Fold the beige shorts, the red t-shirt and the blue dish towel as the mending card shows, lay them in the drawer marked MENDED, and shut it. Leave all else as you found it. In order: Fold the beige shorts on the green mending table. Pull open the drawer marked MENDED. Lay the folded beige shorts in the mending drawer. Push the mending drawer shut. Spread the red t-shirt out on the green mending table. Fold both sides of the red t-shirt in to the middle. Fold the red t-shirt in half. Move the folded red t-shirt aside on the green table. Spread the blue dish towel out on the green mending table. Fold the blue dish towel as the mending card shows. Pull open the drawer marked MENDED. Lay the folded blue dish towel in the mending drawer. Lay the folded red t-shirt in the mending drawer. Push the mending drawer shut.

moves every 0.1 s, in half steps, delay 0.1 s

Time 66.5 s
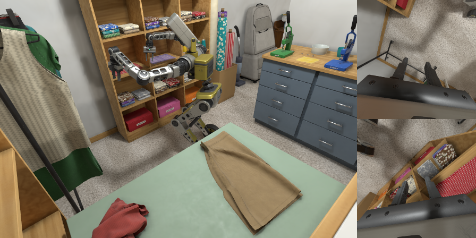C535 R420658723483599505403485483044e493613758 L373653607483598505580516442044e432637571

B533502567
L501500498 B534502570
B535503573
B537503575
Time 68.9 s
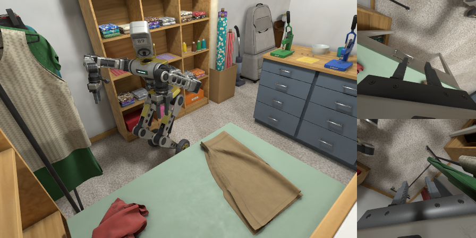C535 R362658530494599484507485401044e335613608 L473653472494598484565516574044e514637528

B537502576
B536502573
B534502570
B532502567
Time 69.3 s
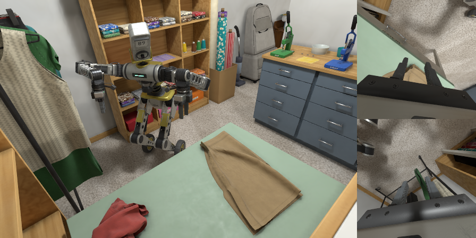C535 R382659499498599483531485406044e337613563 L504653470498598483545516588044e532637535

B531502564
B530502561
L498500499 B528502557
B526501553
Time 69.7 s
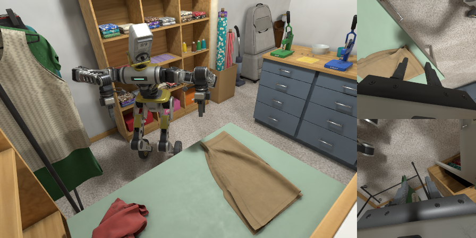C535 R400659482500599483546485413044e343613541 L525653473501598483530516594044e540637541

B524501550
B523501546
B521501542
R498500499 B518500538
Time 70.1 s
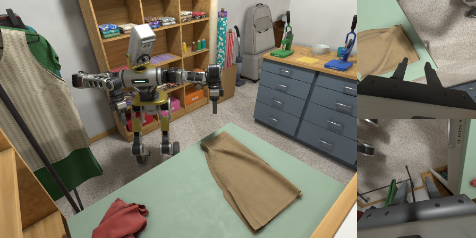C535 R419658468503599483560485421044e356613514 L544653479503598483515516598044e549637549

R497500500 B516500534
B514500529
L499500499 B512501524
L499500499 B510500520
